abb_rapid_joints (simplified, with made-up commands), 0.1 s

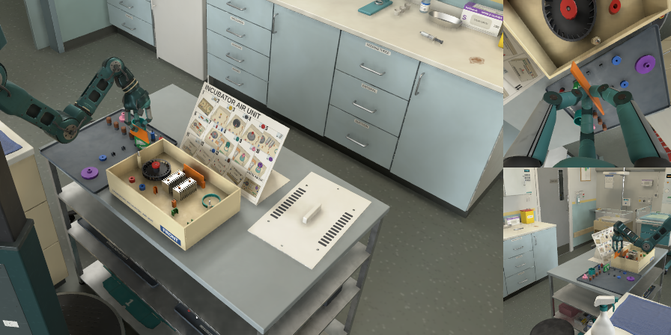R joints 32 29 94 -36 -102 -131, 439 -295 179, -1 2 -100, 10 99 1, 1, tips 0 -7 152, 11 6 153, -6 3 153. Torso joints 802. Base. Camera -1070 -787 1308, 76 4 -65, 9 -100 4
MoveAbsJ [31.7,29.2,94.4,-35.9,-102.0,-130.8], v10, fine, tool0;
g_MoveTo 1.0;
Set_thumb [0.0,-7.5,151.7];
Set_index [10.6,6.1,153.0];
Set_middle [-5.8,3.4,152.9];
Set_torso [801.5];
Set_base [0.0,0.0,0.0];

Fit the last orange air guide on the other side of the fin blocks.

MoveAbsJ [38.9,27.7,96.1,-33.1,-99.4,-136.5], v400, fine, tool0;
g_MoveTo 0.0;
Set_thumb [0.0,-1.5,148.7];
Set_index [-0.4,-0.9,147.0];
Set_middle [5.2,-3.6,146.0];
Set_base [-0.1,0.0,0.0];
